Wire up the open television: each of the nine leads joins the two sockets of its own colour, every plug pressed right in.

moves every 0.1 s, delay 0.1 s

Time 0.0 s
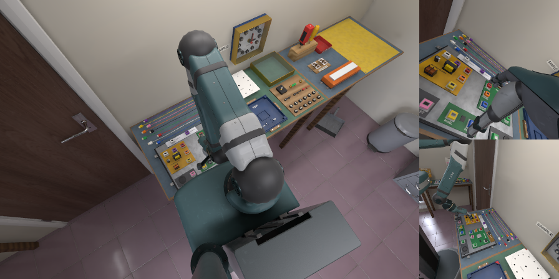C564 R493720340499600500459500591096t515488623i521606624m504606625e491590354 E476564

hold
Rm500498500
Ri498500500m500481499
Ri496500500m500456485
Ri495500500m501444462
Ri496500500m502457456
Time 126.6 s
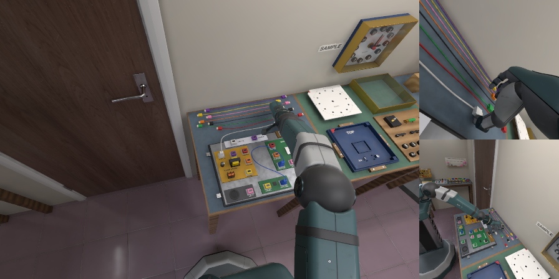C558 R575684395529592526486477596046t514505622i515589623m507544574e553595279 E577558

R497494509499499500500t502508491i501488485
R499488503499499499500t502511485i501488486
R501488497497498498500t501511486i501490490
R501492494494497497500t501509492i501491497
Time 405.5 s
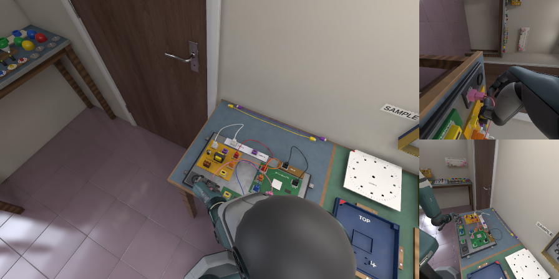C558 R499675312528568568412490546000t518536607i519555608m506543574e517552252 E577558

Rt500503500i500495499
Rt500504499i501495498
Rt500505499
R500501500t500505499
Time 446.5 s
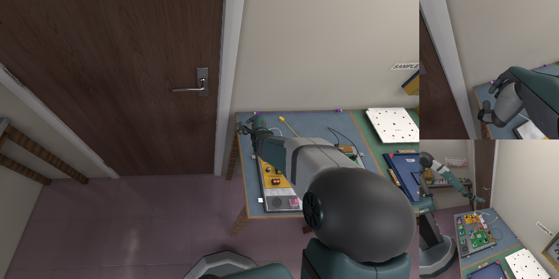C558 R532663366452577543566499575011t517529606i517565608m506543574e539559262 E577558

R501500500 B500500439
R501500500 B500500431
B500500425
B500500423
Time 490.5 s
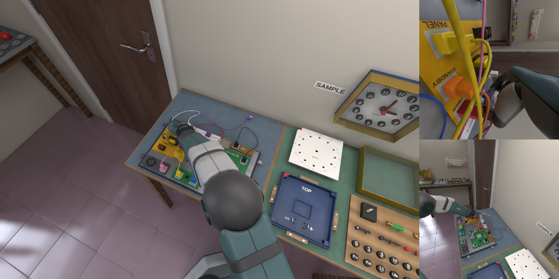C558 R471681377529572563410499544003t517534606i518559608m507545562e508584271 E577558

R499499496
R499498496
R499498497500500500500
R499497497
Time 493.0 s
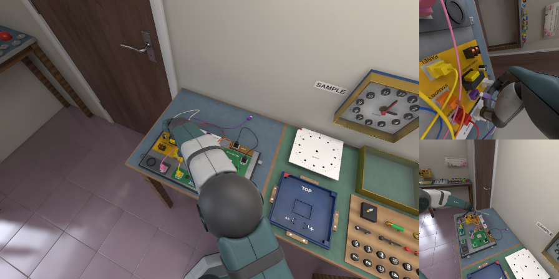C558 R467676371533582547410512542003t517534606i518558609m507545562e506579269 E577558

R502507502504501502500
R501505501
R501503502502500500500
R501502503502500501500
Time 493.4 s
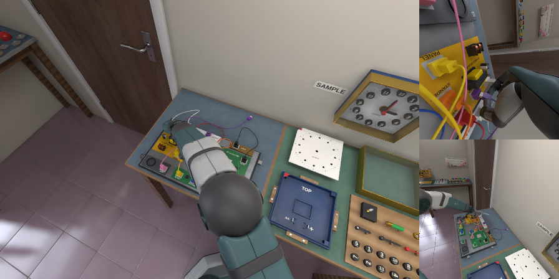C558 R468678372532580550410508544003t517534606i518558609m507545562e507580269 E577558

R499502502503500501500
R497501501504499501500
R499501498506499502500
R502501495507499502500
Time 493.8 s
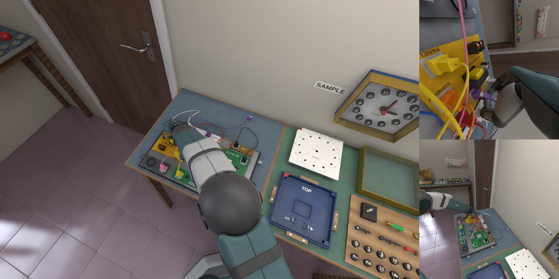C558 R467679373530579554410505544003t516534606i518558609m507545562e506581270 E577558

R501502495507499502500
R498502496507499502500
R499502495506499502500
R501502495506500502500
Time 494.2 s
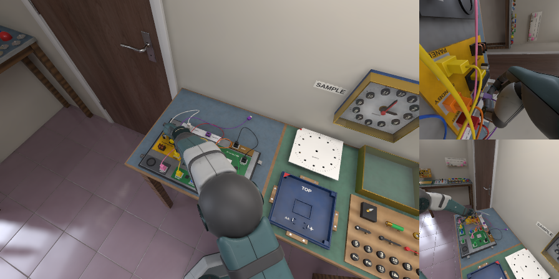C558 R467679372527573562410497543003t516534606i518558609m507545562e506580269 E577558

R501502495506500502500
R500502496505500502500
R500502498503500501500
R500502499
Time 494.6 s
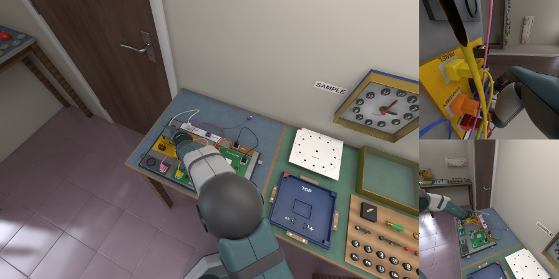C558 R467679370524569568409491542003t516534606i518558609m507545562e506579269 E577558

hold
hold
R501502500497501501500t503514493i503487492m500499502
R501502500496502502500t505522488i505480486
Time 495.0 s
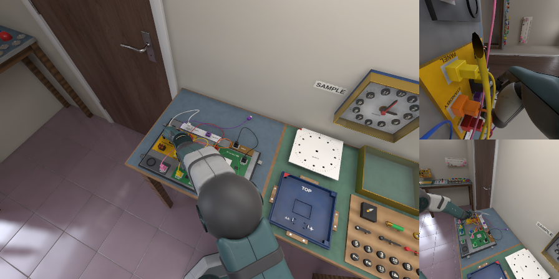C558 R467679370524568569409490541003t516534606i518558609m507545562e506579269 E577558

R501502499500500500500t505526484i506476482
R501503499505497497500t505526483
R500504499503498498500i506476481m500501499
R500504500499500500500
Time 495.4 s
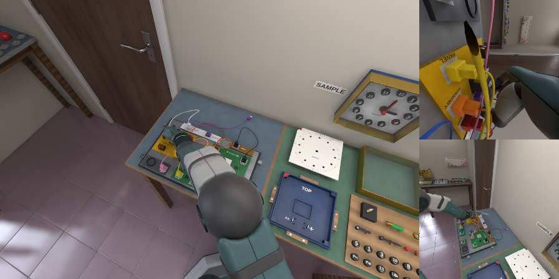C558 R467679370524567570409490541002t516534607i518559609m507544564e506579269 E577558

R501505500
R501506500
R501507500
R501508499
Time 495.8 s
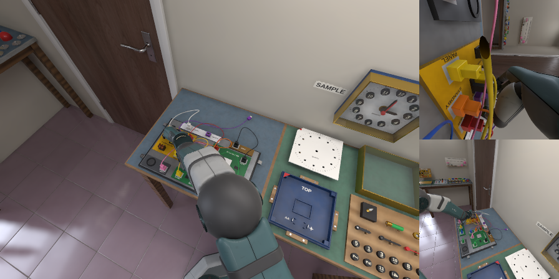C558 R467679370524568570409490541003t516535606i518559609m507545563e506580269 E577558

R501509499
R501509500
R501507500
hold
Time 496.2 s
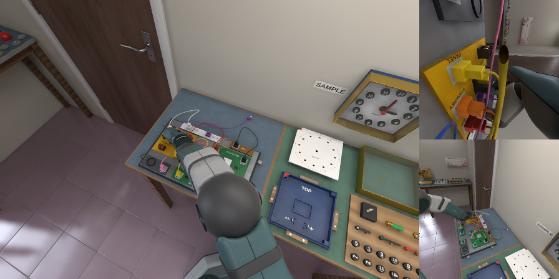C558 R467680370524568569409490541002t515535606i518559609m507545563e506580269 E577558

hold
R500502500t504514493i503486492
R500500500t501500500i500499500
R500499500t500498500i500502500
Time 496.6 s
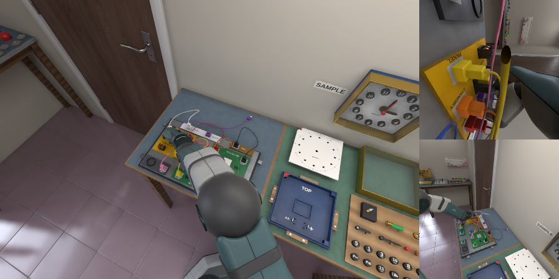C558 R467680370524568569409490541003t515535607i518559609m507545563e506580269 E577558

R500499500t500495501i500505500
R500496500
R501493500
R501488500t499497500
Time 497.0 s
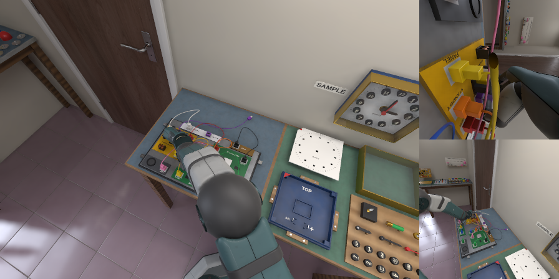C558 R467679370524568569409490541008t515532607i518563609m507545563e506580269 E577558

R501486500t499497499
R500490501t500500499m500499502
Rt502501500i500500499m500498506
Rm500498507
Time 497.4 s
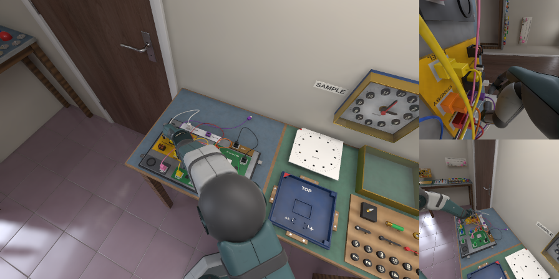C558 R467675371524568569409490541009t515530606i518564609m507545564e507577268 E577558

Rt503505500i501493499m500499509
Ri501494500
R500500500i500494500
Ri500494500
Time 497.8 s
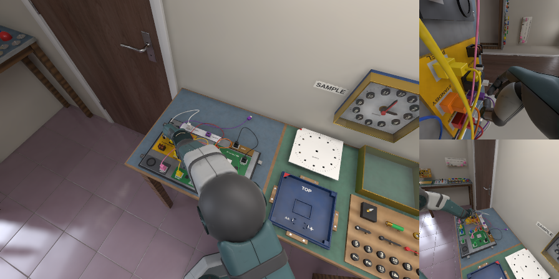C558 R467675371524568569409490541002t518534606i519558608m507543573e507577268 E577558

Rt500501500i500494500
Rt500502500i501494499
Rt500503500i501495499
Rt500504500i501495498
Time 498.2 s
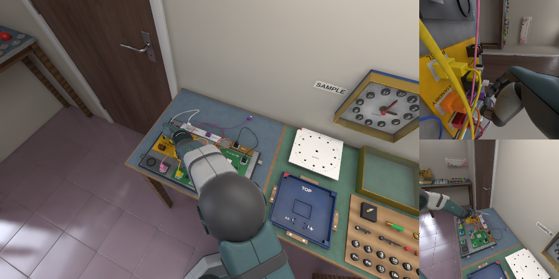C558 R467675371524568569409490541000t518536606i519552608m507543574e507577268 E577558

hold
Rt500505500
Ri500499499
R500502500t500503498i501496498
R500505500t501510494i502490493m500500498
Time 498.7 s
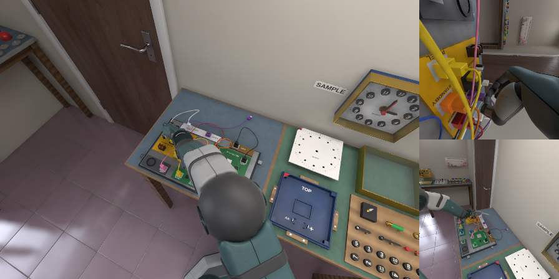C558 R467675371524568569409490541000t518539608i519552609m507543574e507577268 E577558

R500508500t502516489i503484488m500500497
R501510500t502518488i503483487m500500497
R501513500m500500497
R501515500t502517489m500500497
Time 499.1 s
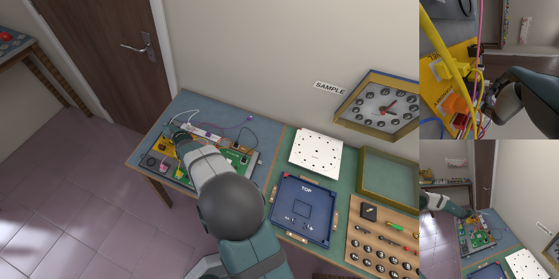C558 R467676371524568570409490541000t518540606i520550607m507543571e506578269 E577558

R501516500499500500500m500500497
R502518500m500500497
Rm500500497
R502518500t502516490m500500497
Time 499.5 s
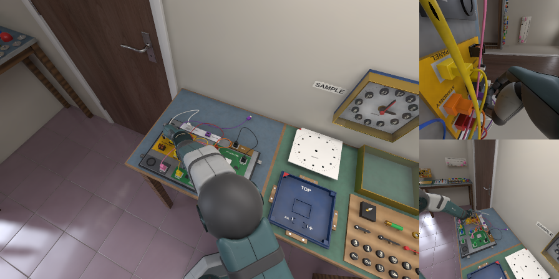C558 R466677372524568570410489541000t518540605i520550606m507543568e506579270 E577558

Rm500500497
hold
Ri503485489
R501516500t501511494i502491494m500500501
R501513500t500500499i499503499m500500505
R500508500t500492501i499511501m499500509
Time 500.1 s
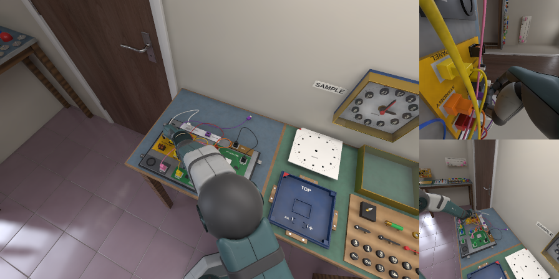C558 R466677372524568569410489542000t518540605i519550606m507543565e506579269 E577558

R500503500t500491502i498512502
R500499500t501490503i498512503
R501495499t502492503i499506502m500500502
R500490495t502493502i500501500
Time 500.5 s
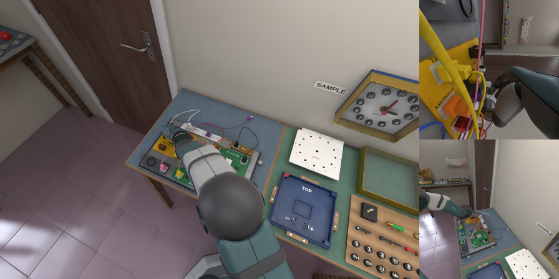C558 R466676371524569569409490541006t517532606i518563608m506543573e507578268 E577558

R499485492500499500500t500496501i500501500m500500501
R506480491500500500500t500499500
R516479493499502500500t499501499
R531482500497505500500
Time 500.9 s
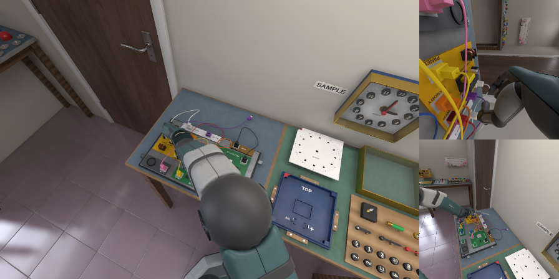C558 R468670368524568569410490541011t518527607i518565608m506543574e508572265 E577558

R545487508495508499500
R557492515495510499500
R562495518495511500500
R564496518495512500500
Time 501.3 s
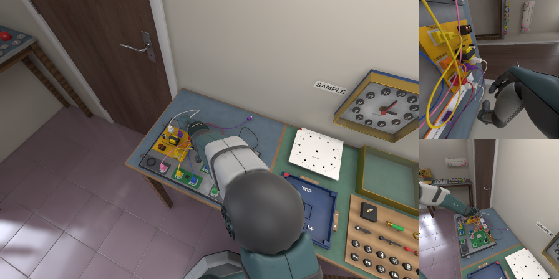C558 R491665372534573559416494554010t517529606i518565608m506543574e518566265 E577558

R565495519495512500500
R562496518495511500500
R556497516495510500500
R542498511497508500500
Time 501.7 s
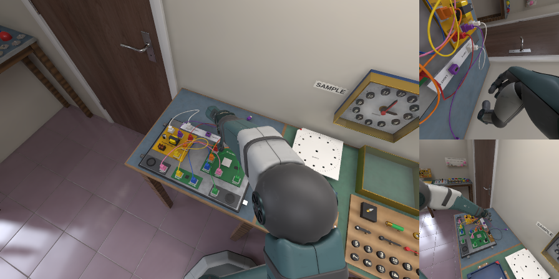C558 R514663378541577549425498566010t517529606i518565608m506543574e526566267 E577558

R527498507498505500500
R513498504
R505499502500501500500
R502500500
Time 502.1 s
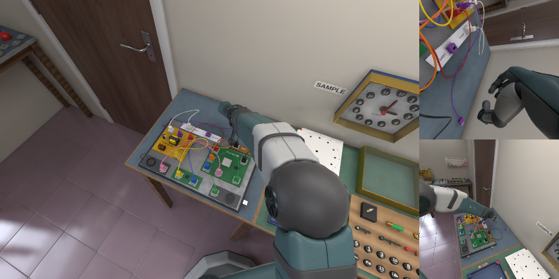C558 R524663381544578544429500570010t517529606i518565608m506543574e530567268 E577558

hold
hold
hold
B504500496
B512500487
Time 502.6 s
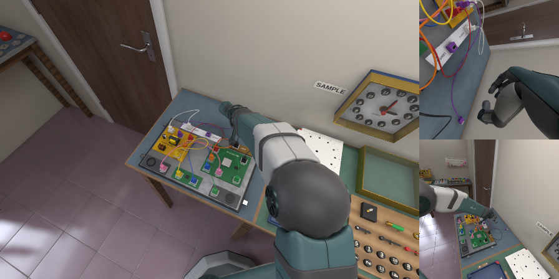C558 R524663381544578544429500571010t517529606i518565608m506543574e531567268 E577558

B519500477
B518499473
hold
hold
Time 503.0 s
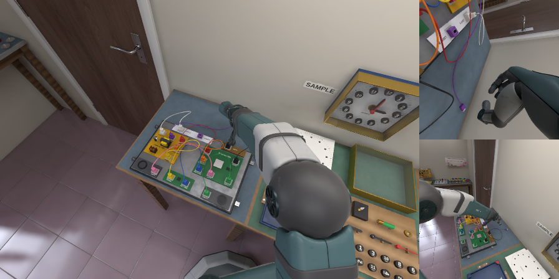C558 R524663381544578544429500571010t517529606i518565608m506543574e530567268 E577558

hold
hold
R502500500
hold
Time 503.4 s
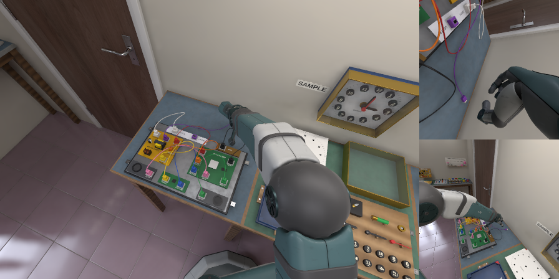C558 R524663381544578544429500571010t517529606i518565608m506543574e531567268 E577558

hold
hold
hold
R502507505501500499500
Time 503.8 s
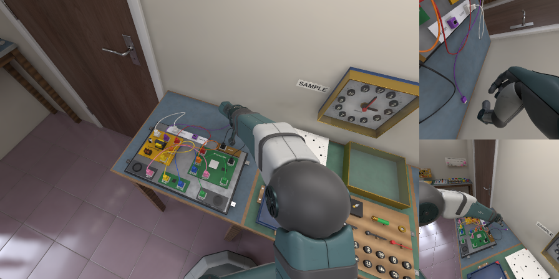C558 R524663381544578544429500571010t517529606i518565608m506543574e531567268 E577558

R505516512502499498500
R509528520503499497500
R512535526504499497500
R511538525504499497500
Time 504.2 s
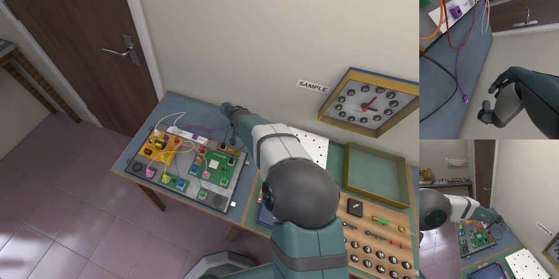C558 R526669386545576546429500570010t517529606i518565608m506543574e531574273 E577558

R509535520503499497500
R506529512
R503524506
R500518502501500500500
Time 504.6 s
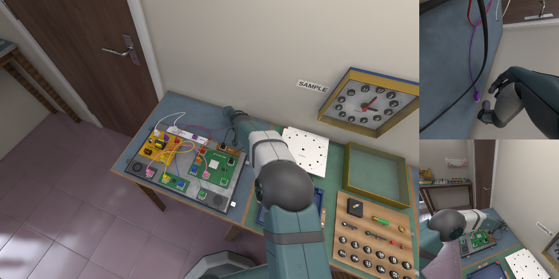C558 R530684394548573549428500569010t517529606i518565608m506543574e532591279 E577558

R500513500
R500508500
R500505499
hold
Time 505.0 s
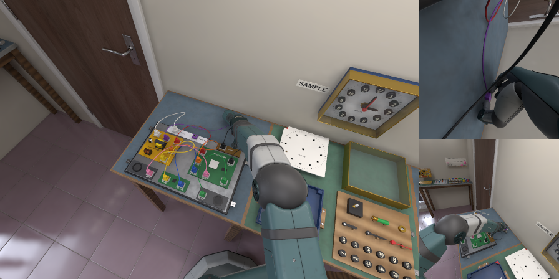C558 R530690395548572550428499570010t517529606i518565608m506543574e532596281 E577558

hold
Rt501505500i501495500
hold
hold
R500504499i500495500
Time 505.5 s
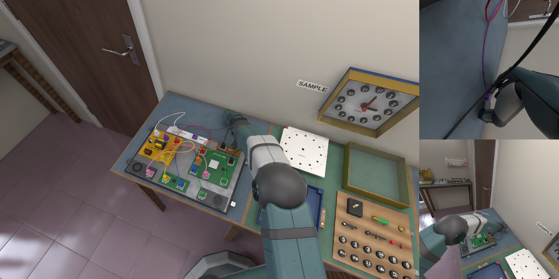C558 R530689396548572550428499570007t517532606i518563608m506543574e532596281 E577558

Ri500495500
Rt500498501i501495500
Rt500497500i501494499
Rt500503498i501495497
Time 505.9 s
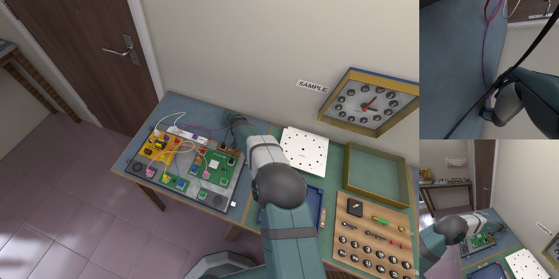C558 R530689396548572551428499570004t518533606i518560609m506543574e532596281 E577558

Rt502514493i503487492m500500497
Rt503523487i505480486
Rt503523486i504478485m500500497
Rt503523486i503477484m500500497
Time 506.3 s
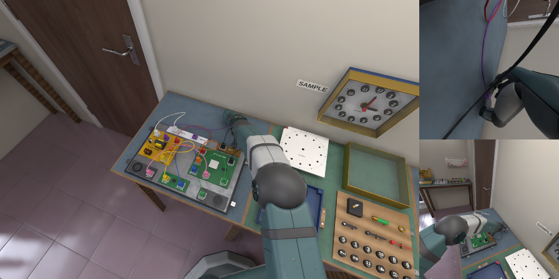C558 R530689396548572551428499570002t518534605i520559607m506543572e532596281 E577558

Rt503524485m500500497
Rm500500497
R501503499m500500497
hold
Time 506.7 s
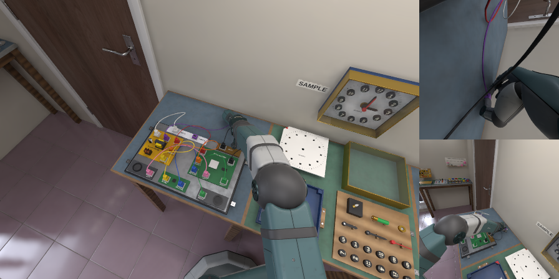C558 R530689396548572550428499569002t517534606i519559608m506543568e532596281 E577558

R501498499t504523484i505477483m500500497
R500491498
R498480498500501502500t503522485i505478484m500500497
R494470496499504507500t502519488i504481487m500500497
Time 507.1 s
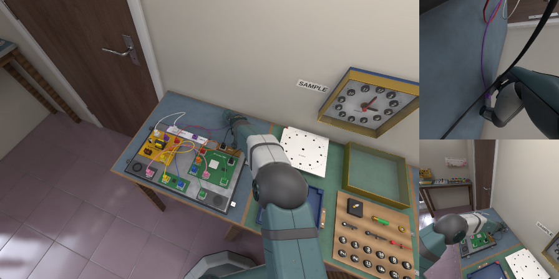C558 R530688395548572550428499569002t518534607i518559608m506543565e532594280 E577558

R490464495498508513500t501515491i503485490
R487460494498511518500t500511493i502488493m500501498
R486463496497515523500
R486471499496519528500m500502500
